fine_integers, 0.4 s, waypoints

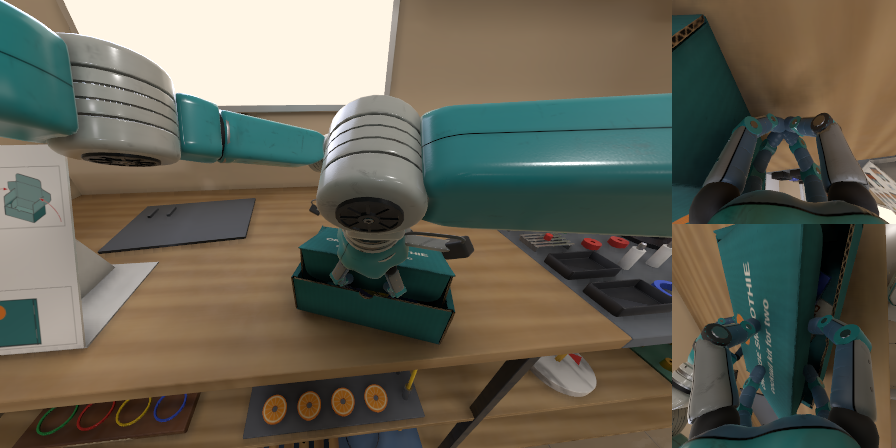R 420 62 910, 53 4 -85, -64 67 -37, 69, tips 0 -41 123, 41 0 123, 0 41 123, -42 0 123. L 579 101 829, 6 -40 -92, 70 67 -25, 3, tips 0 8 120, 5 0 120, 0 -8 119, -5 0 120. Base. Head 19 32. Camera 161 29 1141, 80 28 -54, 33 -94 0
42031,6215,90958,-10685,23725,-2603,6949,0,-4143,12315,4145,0,12317,0,4146,12330,-4188,0,12322,57930,10099,82938,10691,26815,-5238,289,0,824,11985,549,0,12017,0,-805,11936,-530,0,12026,0,0,0,3336,5651

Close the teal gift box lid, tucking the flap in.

41803,6132,90974,-11110,24675,-2261,10907,0,-6276,12223,6231,0,12226,0,6232,12198,-5307,0,12423,57930,10096,82935,10691,26816,-5239,3,0,901,12061,769,0,12103,0,-888,11999,-658,0,12136,-3,3,-4,3340,5651
